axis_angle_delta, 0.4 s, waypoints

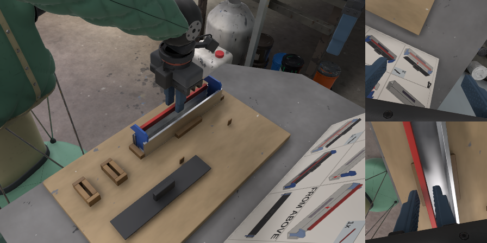R 599 126 68, 0 0 -100, 98 -22 0, 21. L 858 267 282, 0 0 -100, 0 100 0, 110. Camera 868 -311 581, -33 58 -75, 85 53 5

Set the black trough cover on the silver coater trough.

right position: 2.2 -4.2 2.7
left position: -0.1 0.0 0.0; rotation: 0.70 -0.71 0.06 0.1
